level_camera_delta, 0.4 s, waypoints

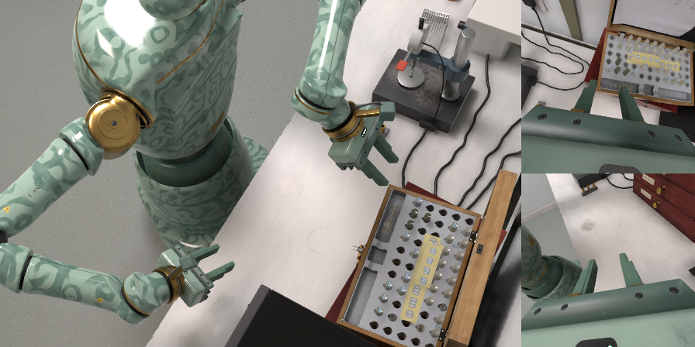R -200 1181 409, 62 57 53, 65 0 -76, 40. L 127 1008 510, 56 78 -28, -44 0 -90, 40. Camera 1301, -9 89 45, 100 10 0

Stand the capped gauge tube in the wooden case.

done
